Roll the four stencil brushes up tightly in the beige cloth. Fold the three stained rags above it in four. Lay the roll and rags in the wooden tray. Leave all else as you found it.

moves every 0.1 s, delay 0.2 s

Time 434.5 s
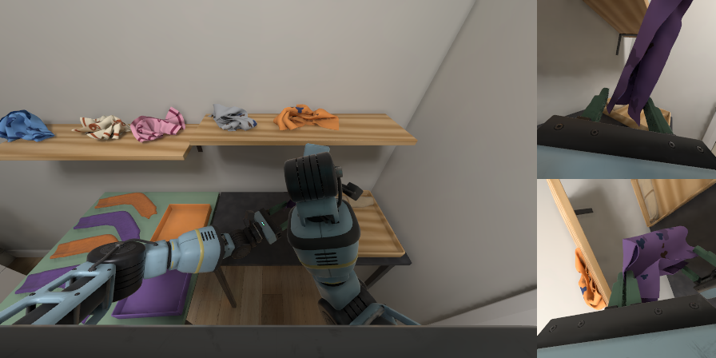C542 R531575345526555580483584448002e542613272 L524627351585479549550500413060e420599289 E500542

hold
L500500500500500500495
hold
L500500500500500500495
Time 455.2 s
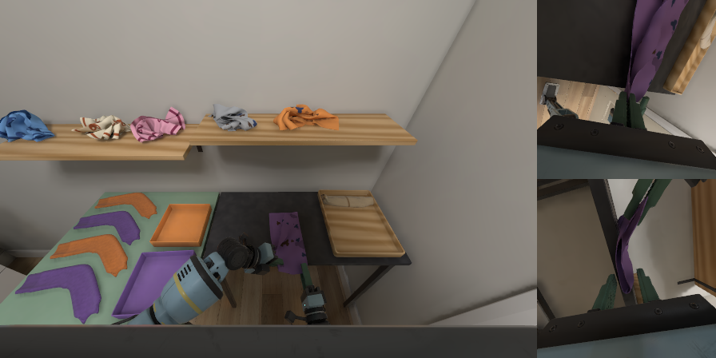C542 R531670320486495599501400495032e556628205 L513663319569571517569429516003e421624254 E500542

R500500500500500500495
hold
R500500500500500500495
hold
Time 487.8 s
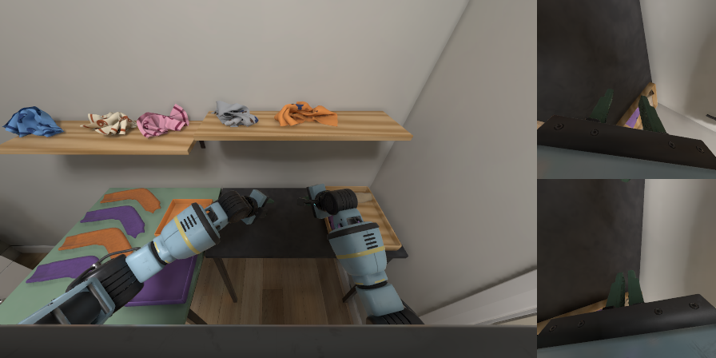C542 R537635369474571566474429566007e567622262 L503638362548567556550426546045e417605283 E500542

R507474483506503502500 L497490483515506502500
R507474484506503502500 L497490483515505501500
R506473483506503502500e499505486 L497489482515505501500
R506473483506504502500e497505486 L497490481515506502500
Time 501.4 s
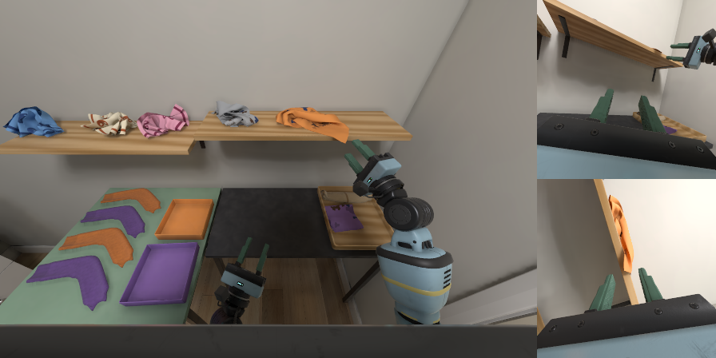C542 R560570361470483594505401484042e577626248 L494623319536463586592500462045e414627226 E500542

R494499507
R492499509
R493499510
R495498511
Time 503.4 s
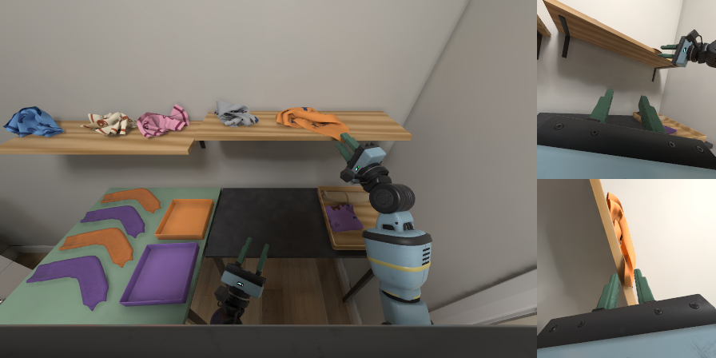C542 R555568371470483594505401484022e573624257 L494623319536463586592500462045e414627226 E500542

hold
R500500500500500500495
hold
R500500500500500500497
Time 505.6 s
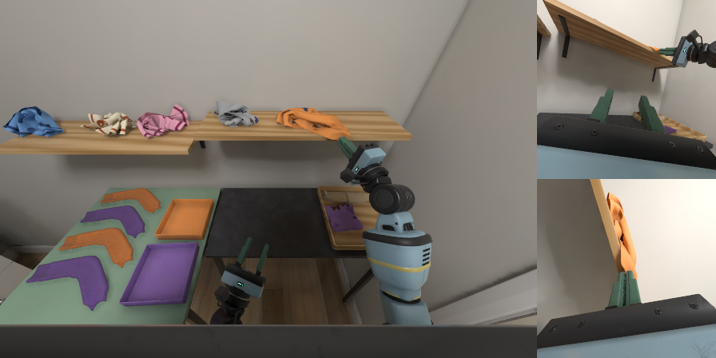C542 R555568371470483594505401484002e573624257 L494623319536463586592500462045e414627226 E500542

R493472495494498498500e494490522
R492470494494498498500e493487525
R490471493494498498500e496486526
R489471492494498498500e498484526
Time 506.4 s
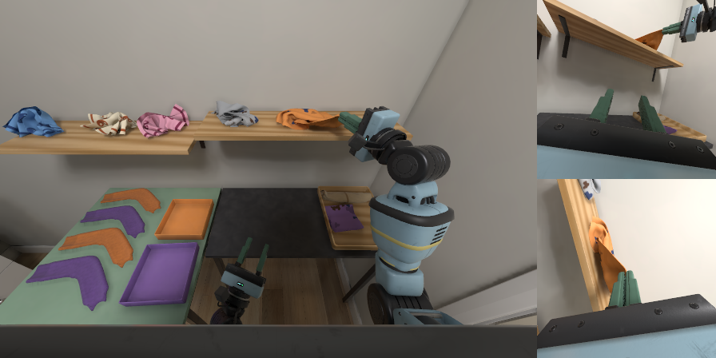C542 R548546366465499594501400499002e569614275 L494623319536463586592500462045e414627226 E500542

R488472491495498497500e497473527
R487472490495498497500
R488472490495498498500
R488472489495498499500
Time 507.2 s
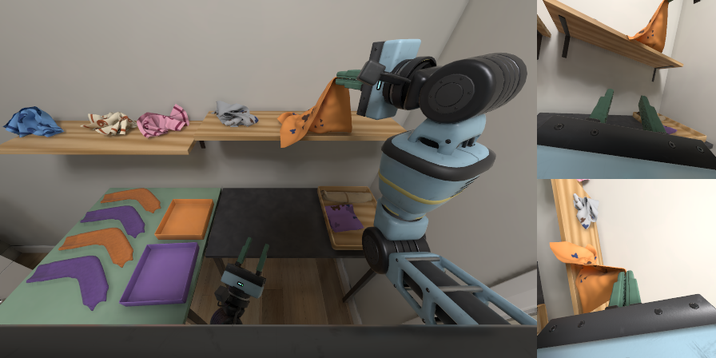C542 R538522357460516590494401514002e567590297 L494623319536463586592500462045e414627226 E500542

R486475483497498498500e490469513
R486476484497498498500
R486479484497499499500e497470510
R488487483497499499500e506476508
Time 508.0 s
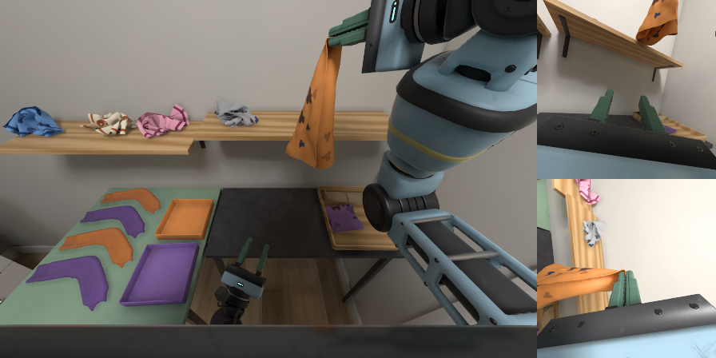C542 R526506342459526587489403523002e564567306 L494623318536463586592500462045e414627226 E500542

R496516490497499499500e518502498
R498509495e510501499
hold
hold
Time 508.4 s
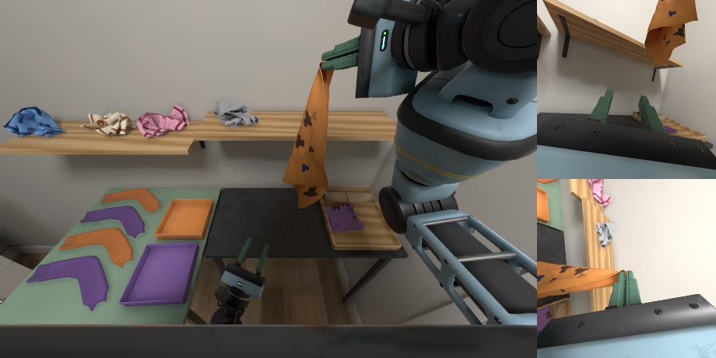C542 R524515336459531586487405528002e573568305 L494623318536463586592500462045e414627226 E500542

R500500500
hold
hold
hold
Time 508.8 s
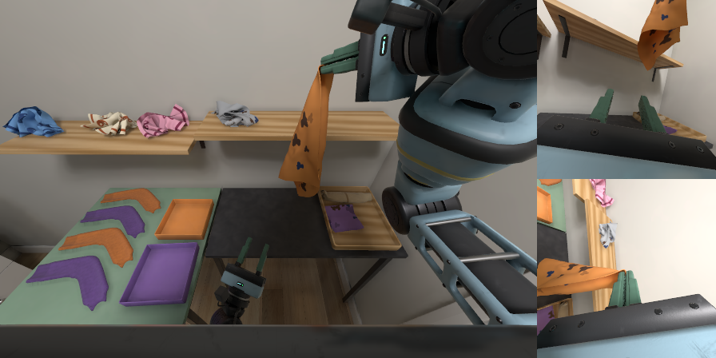C542 R524515336459531586487405528002e573568305 L494623319536463586592500462045e414627226 E500542

hold
hold
hold
hold
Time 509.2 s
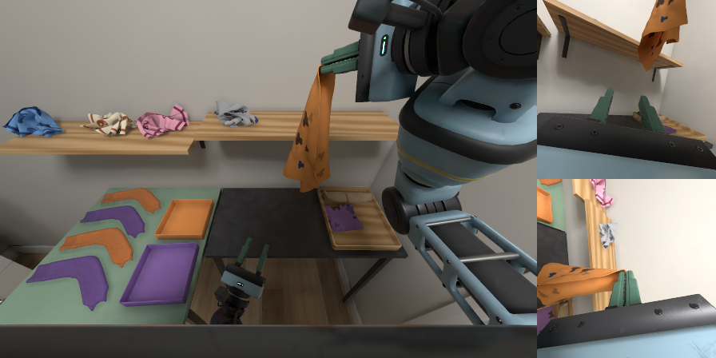C542 R524515336459531586487405528002e573568305 L494623319536463586592500462045e414627226 E500542

hold
hold
hold
hold
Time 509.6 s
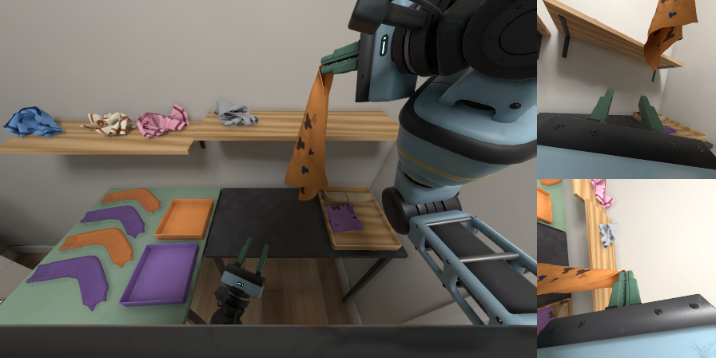C542 R524515336459531586487405528002e573568305 L494623319536463586592500462045e414627226 E500542

hold
hold
hold
hold
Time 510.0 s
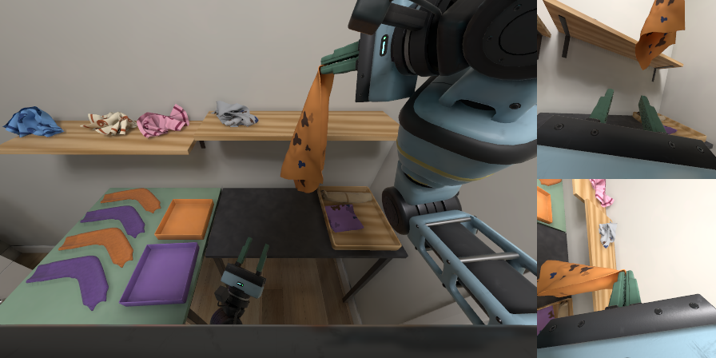C542 R524515336459531586487405528002e573568305 L494623319536463586592500462045e414627226 E500542

hold
hold
hold
hold
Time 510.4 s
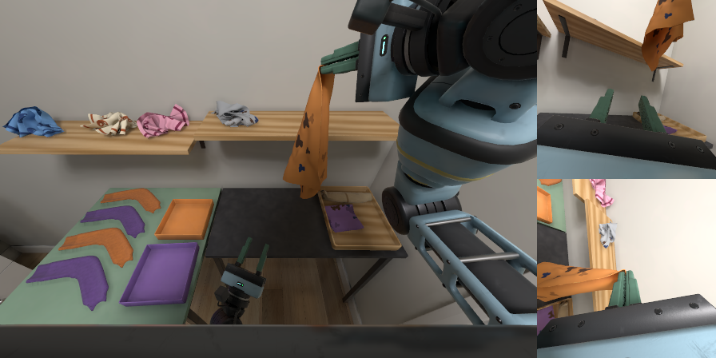C542 R524515336459531586487405528002e573568305 L494623319536463586592500462045e414627226 E500542

hold
hold
hold
hold
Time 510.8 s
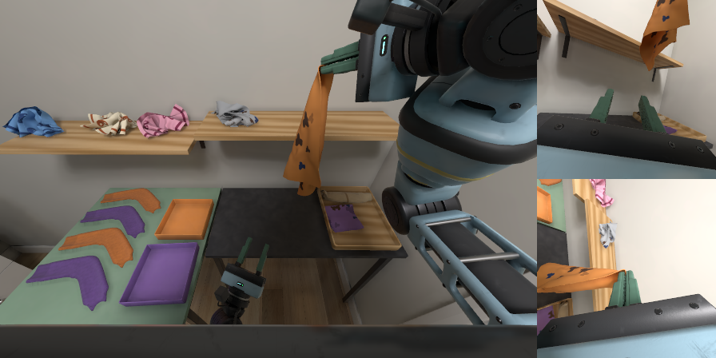C542 R524515336459531586487405528002e573568305 L494623319536463586592500462045e414627226 E500542

hold
hold
hold
hold
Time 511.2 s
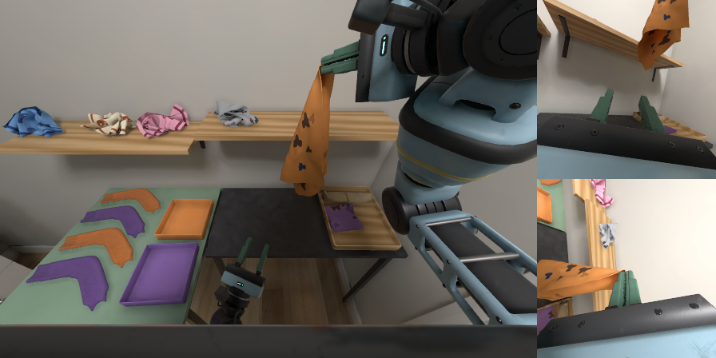C542 R524515336459531586487405528002e573568305 L494623319536463586592500462045e414627226 E500542

hold
hold
hold
hold
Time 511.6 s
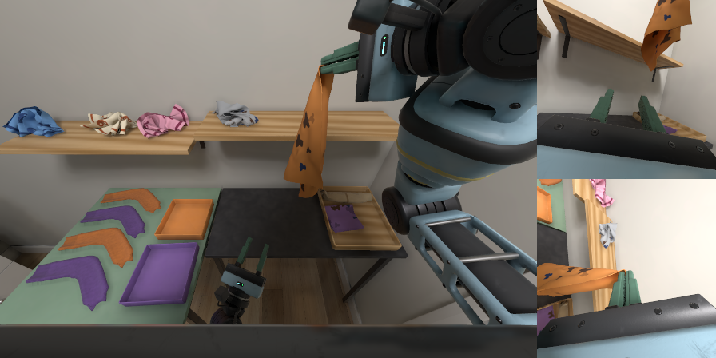C542 R524515336459531586487405528002e573568305 L494623319536463586592500462045e414627226 E500542

hold
hold
hold
hold
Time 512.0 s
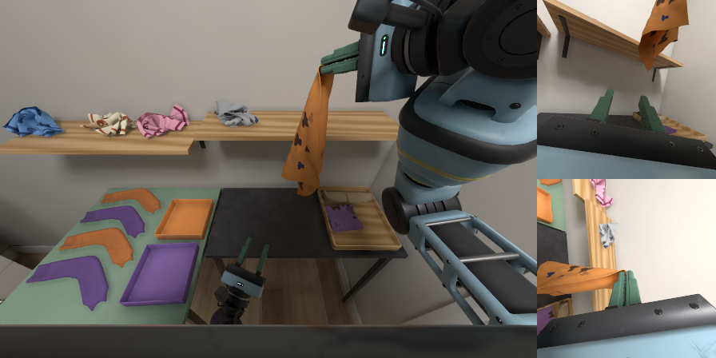C542 R524515336459531586487405528002e573568305 L494623319536463586592500462045e414627226 E500542

hold
hold
hold
hold
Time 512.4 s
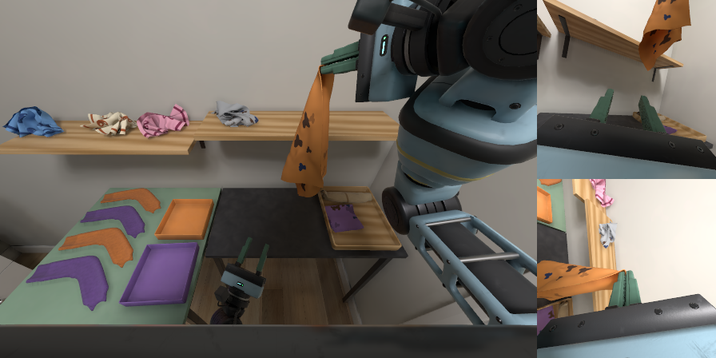C542 R524515336459531586487405528002e573568305 L494623319536463586592500462045e414627226 E500542

hold
hold
hold
hold
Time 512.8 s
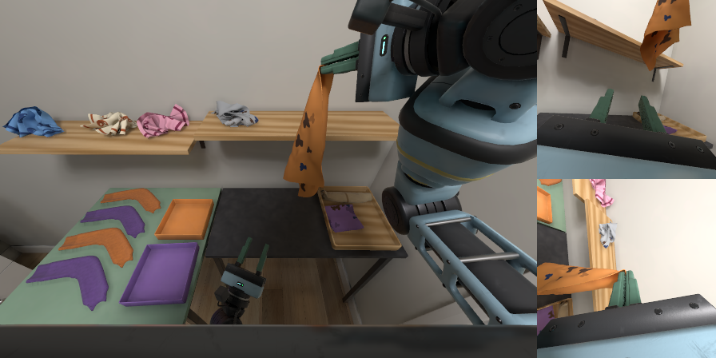C542 R524515336459531586487405528002e573568305 L494623319536463586592500462045e414627226 E500542

hold
hold
hold
hold
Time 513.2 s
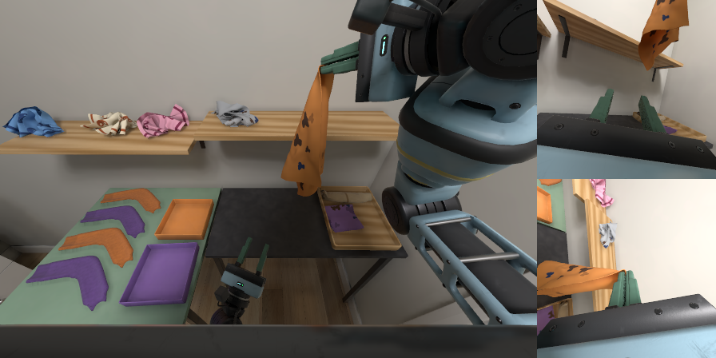C542 R524515336459531586487405528002e573568305 L494623319536463586592500462045e414627226 E500542

hold
hold
hold
hold
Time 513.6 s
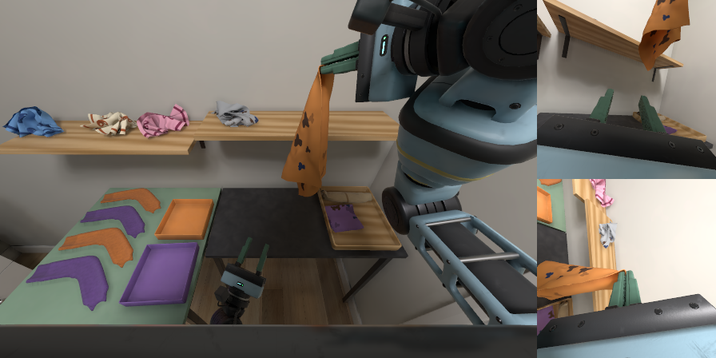C542 R524515336459531586487405528002e573568305 L494623319536463586592500462045e414627226 E500542

hold
hold
hold
hold
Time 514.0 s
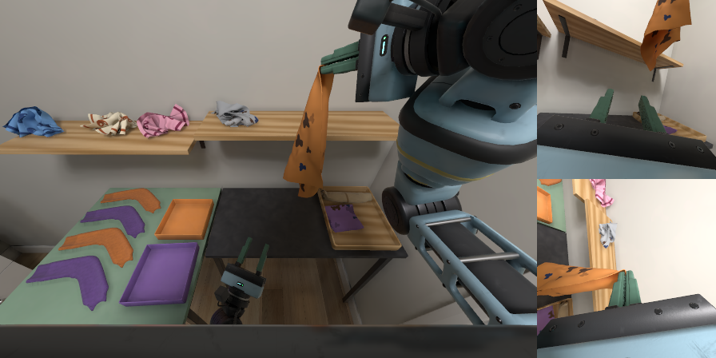C542 R524515336459531586487405528002e573568305 L494623319536463586592500462045e414627226 E500542

hold
hold
hold
hold
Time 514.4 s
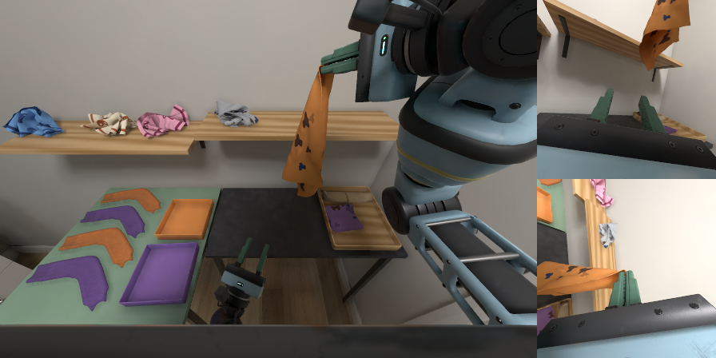C542 R524515336459531586487405528002e573568305 L494623319536463586592500462045e414627226 E500542

hold
hold
hold
hold
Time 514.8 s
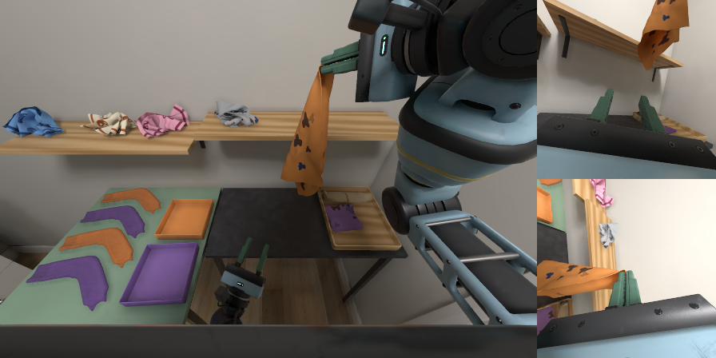C542 R524515336459531586487405528002e573568305 L494623319536463586592500462045e414627226 E500542

hold
hold
hold
hold
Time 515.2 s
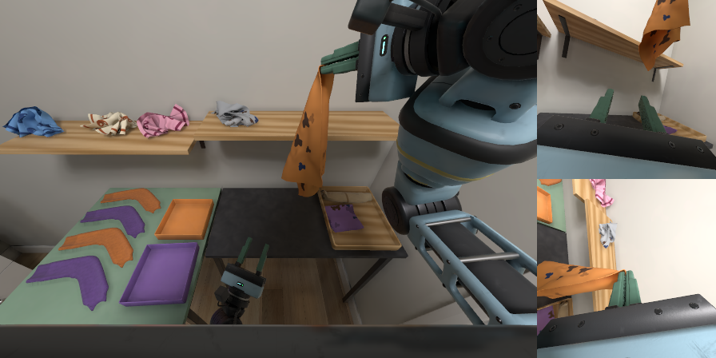C542 R524515336459531586487405528002e573568305 L494623319536463586592500462045e414627226 E500542

hold
hold
hold
hold
hold
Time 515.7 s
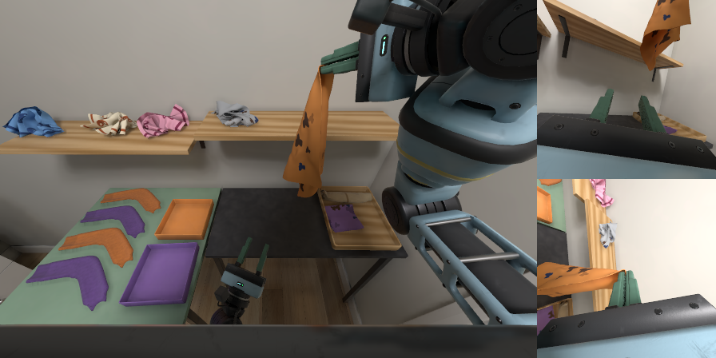C542 R524515336459531586487405528002e573568305 L494623319536463586592500462045e414627226 E500542

hold
hold
hold
hold
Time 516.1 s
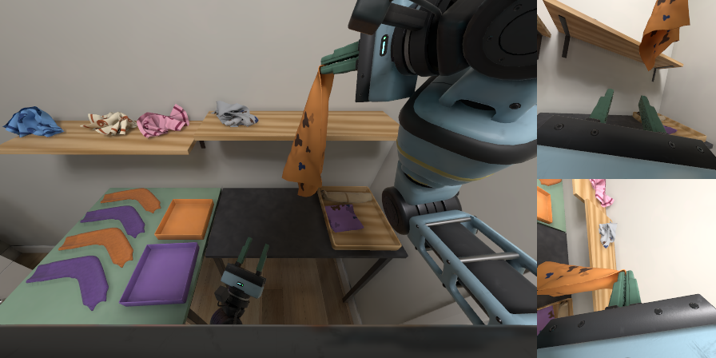C542 R524515336459531586487405528002e573568305 L494623319536463586592500462045e414627226 E500542

hold
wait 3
Le498499503
Le492497512
Le487495520
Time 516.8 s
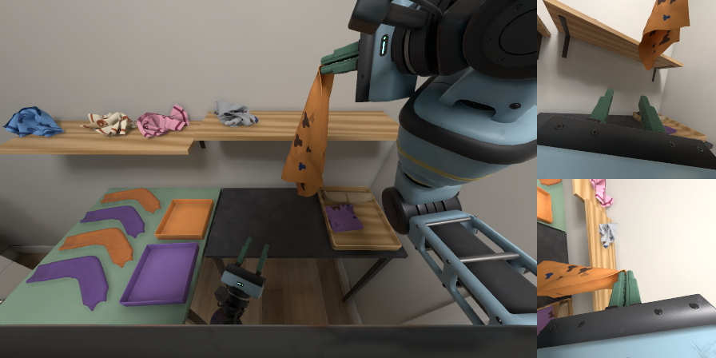C542 R524515336459531586487405528002e573568305 L494623319536463586592500462045e414627226 E500542

Le486494524
L499500501e487494524
Le488493525
R500500500 Le490492526
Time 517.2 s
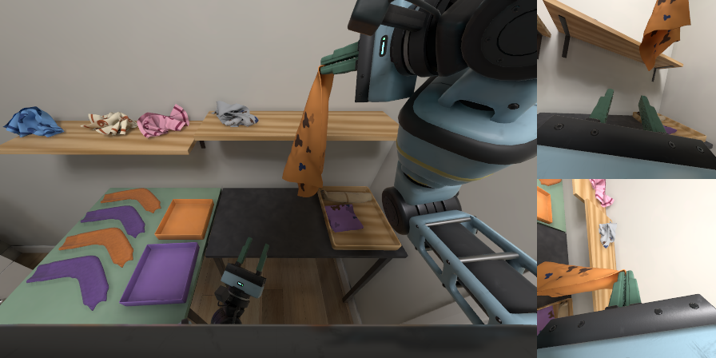C542 R524515336459531586487405528002e573569305 L494624319536463586592500462045e410626233 E500542

Le491491526
Le493490526
L500500500500499500495e495490525
R498500500500501500500 L500497501501498500500e500495516
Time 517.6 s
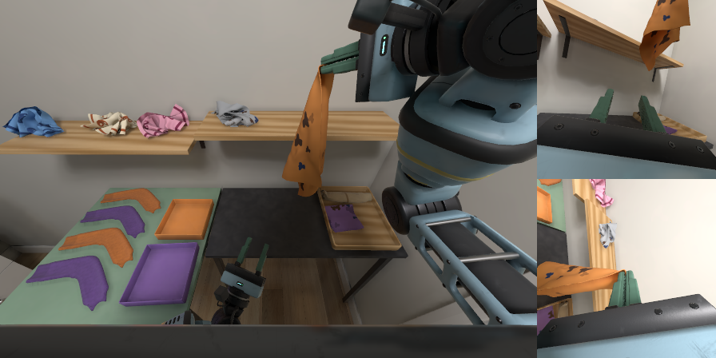C542 R524515336459531586487405528002e573568305 L494623318536463586592500461045e404621247 E500542

R496502501501501500500e506499500 L502495501502496500500e506502505
R493502501502501500500e509498500 L504491501504493500500
R492502501502501501500e507499499 L505489502506491501500
R491502502502502501500e505499499 L505488502506491501500
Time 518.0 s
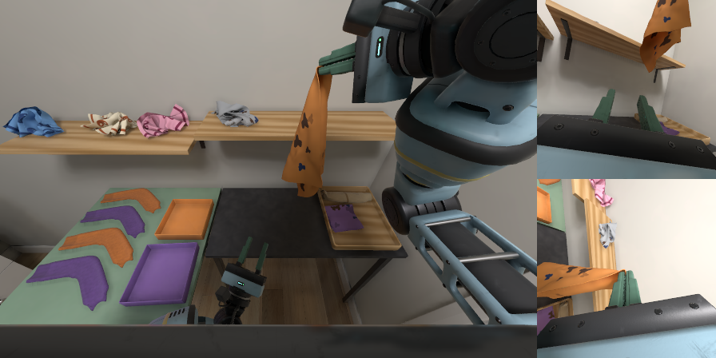C542 R523515336460531586487405528002e574568305 L494622319533461586593501464040e405620251 E500542

R491503502502502501500e504499500 L505487502506491500500
R490503502502501501500e504499500 L505487502506490500500
R490503502502501501500e504499500 L505487501506490500500
R491502501502502501500 L505486501506490500500
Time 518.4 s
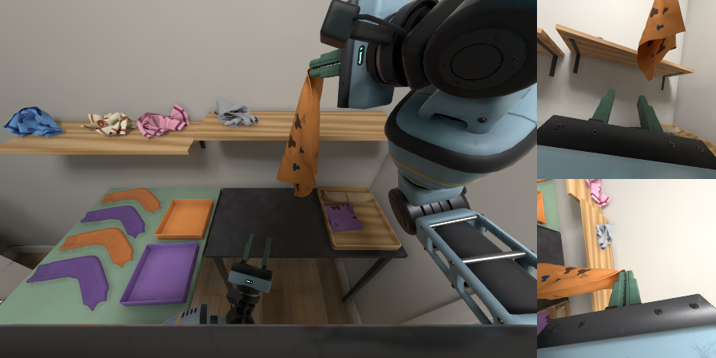C542 R519516337461527588489404525002e576568305 L496617320522454586597504477040e412623251 E500542

R491504502502502501500 L506488501506490501500
R490503502502501501500 L506488501506491501500
R490503502502502501500 L505488502506491500500
R490503502502502501500 L505487501506490500500
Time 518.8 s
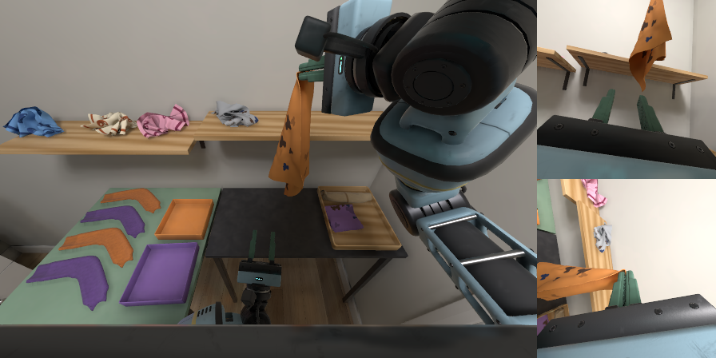C542 R515518338463524590491403522002e576568305 L499611320507446584600506495040e423626251 E500542

R491503502502501500500 L505487501506490501500
R491503502502501500500 L505487501506491501500
R490503502502502501500 L506487501506491500500
R491503502502502501500 L506488501506491500500
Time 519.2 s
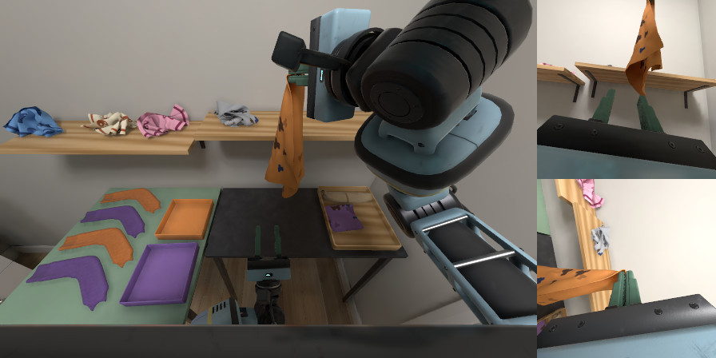C542 R511519339465521591492402519002e574569305 L501606321497439579599507509040e430626252 E500542

R491503502503502501500 L505488500506490500500
R491503502 L505488500506490500500
R490503502502502501500 L506488501506490500500
R490503502502502501500 L506487501506491501500
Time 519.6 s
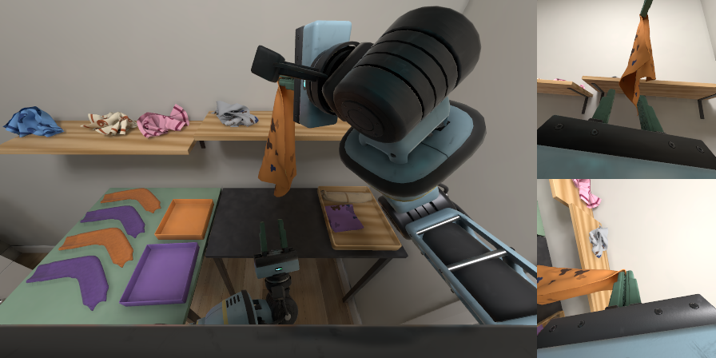C542 R507520340468517593494401516002e572570305 L503600321486432572597505523040e439626254 E500542

R490503502502502501500 L505487500506491501500
R491503502502501501500 L505488500506490500500
R491503502502501501500 L506488500506490500500
R493502501502501500500 L505490500505492500500
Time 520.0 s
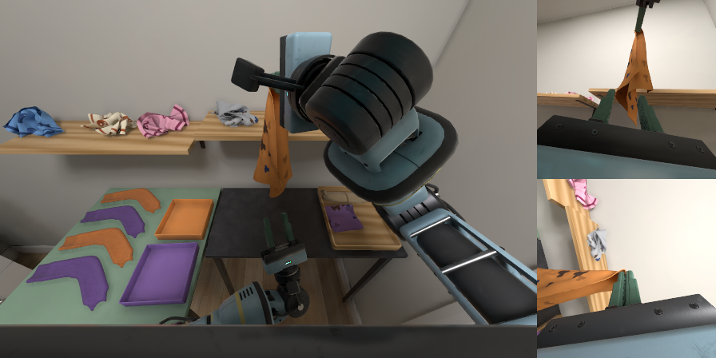C542 R503521341470514594496401513002e569571305 L506595321477426563593503537040e447624257 E500542

R494501501502501500500 L503493500503495500500
L502496500502497500500
R499501500
hold
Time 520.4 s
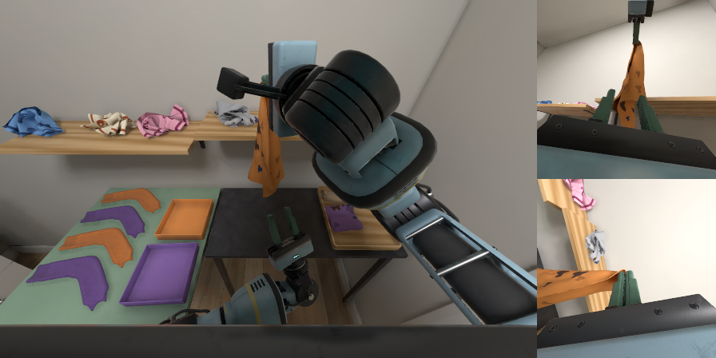C542 R499522341471511595497401510002e567571305 L508591321470422554587500548040e454622260 E500542

hold
hold
hold
hold
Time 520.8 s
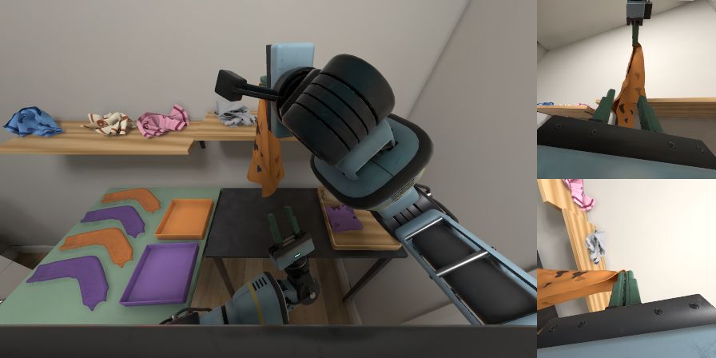C542 R499522341471511595497401510002e567571305 L508590321469421553587500550040e455621260 E500542

hold
hold
hold
hold
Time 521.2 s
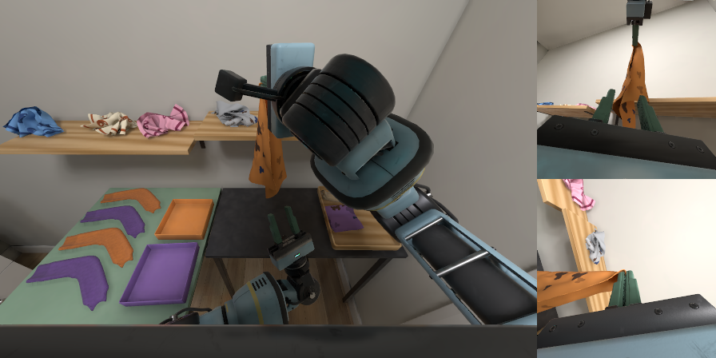C542 R499522341471511595497401510002e567571305 L508590321469421553587500549040e455621260 E500542

hold
hold
hold
hold
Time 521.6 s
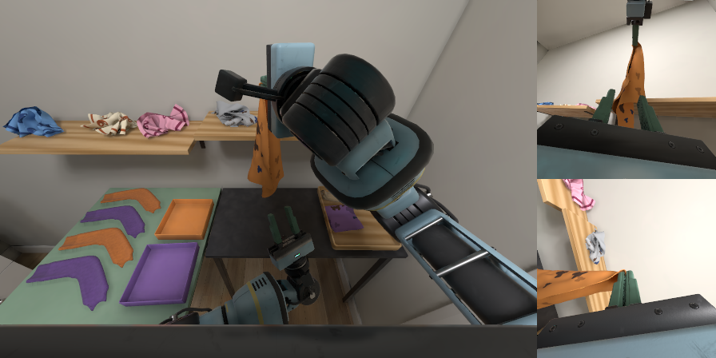C542 R499522341471511595497401510002e567571305 L508590321469421553587500549040e455621260 E500542

hold
hold
hold
hold
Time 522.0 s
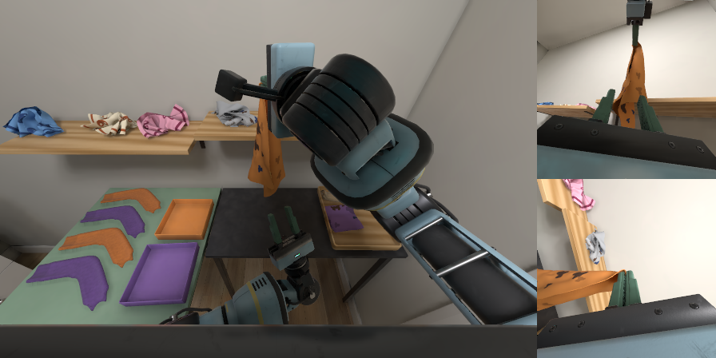C542 R499522341471511595497401510002e567571305 L508591321469421553587500549040e455621260 E500542

hold
hold
hold
hold
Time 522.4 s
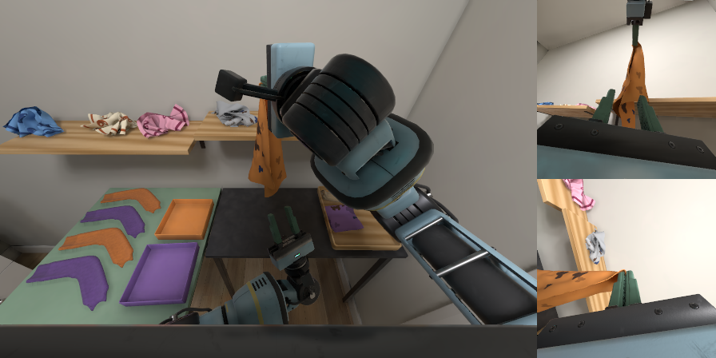C542 R499522341471511595497401510002e567571305 L508590321469421553587500549040e455621260 E500542

hold
hold
hold
hold
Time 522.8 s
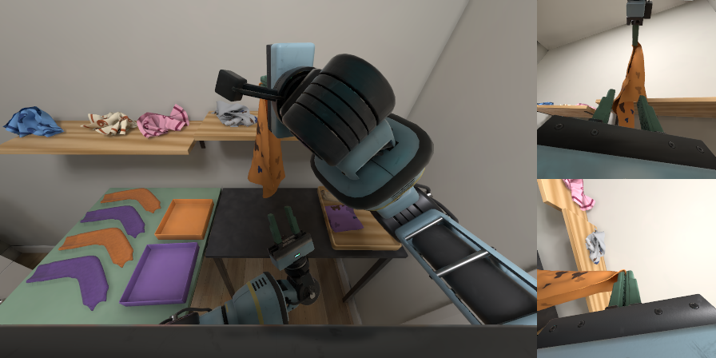C542 R499522341471511595497401510002e567571305 L508590321469421553587500549040e455621260 E500542

L499497501500500500495
L499494503
L499490505500500500495
L499488506500500500495
L498487507
L498486507
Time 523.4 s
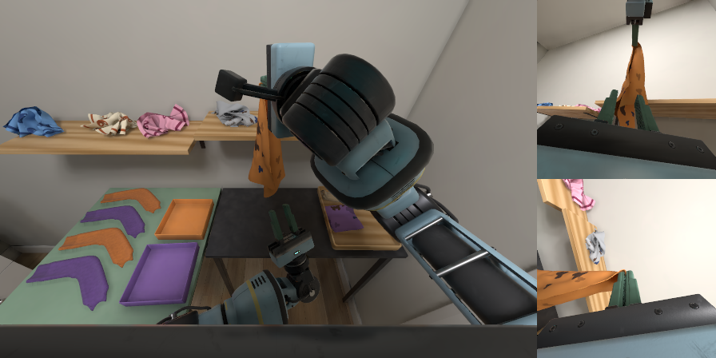C542 R499522341471511595497401510002e567571305 L507587322469421553587500549030e454621262 E500542

L497487507
L496488508
L495489508
L495488508
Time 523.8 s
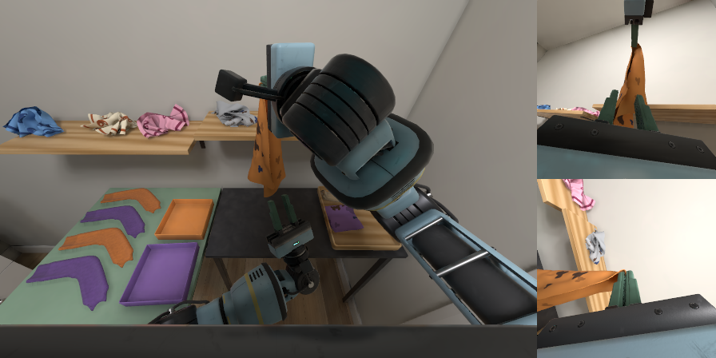C542 R499522341471511595497401510002e567571305 L507582325469421553587500549030e453620263 E500542

L496490506
L497493504
L499497503
hold
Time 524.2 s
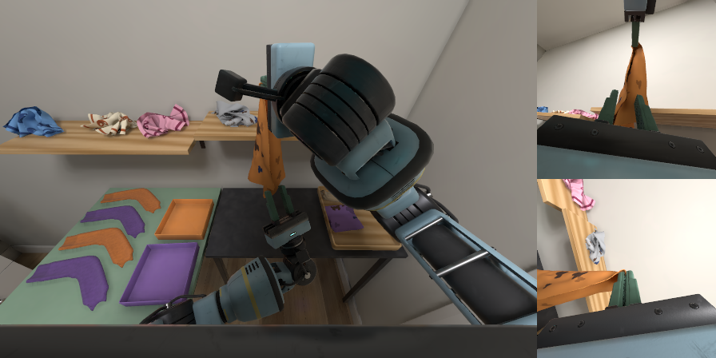C542 R499522341471511595497401510002e567571305 L505577328469421553587500549030e451619266 E500542

hold
hold
L499498501
L499497502
hold
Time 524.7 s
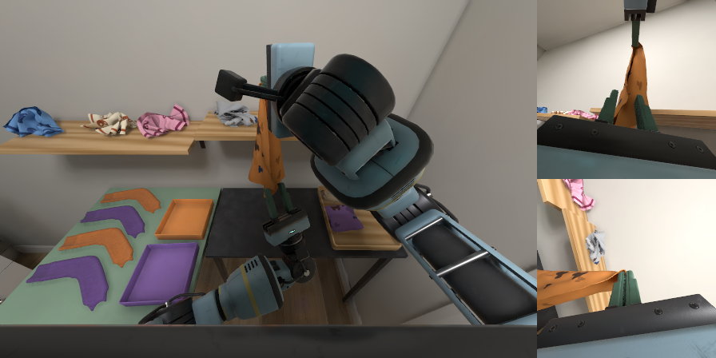C542 R499522341471511595497401510002e567571305 L504576329470421553587500549030e451619266 E500542

hold
hold
L500500500500500500495
hold
L500500500500500500495
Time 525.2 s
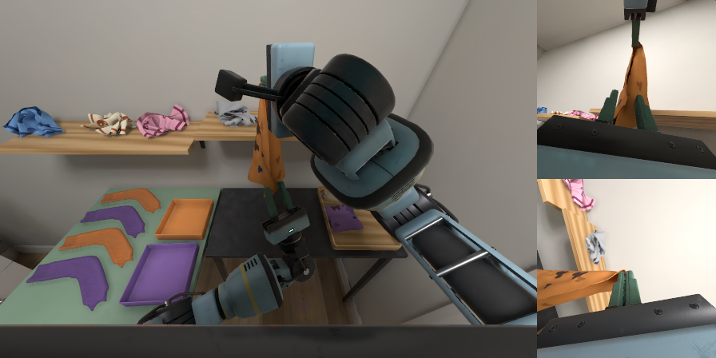C542 R499522341471511595497401510002e567571305 L504576330470421553587500549030e451619266 E500542

hold
L500500500500500500495
hold
L500500500500500500495
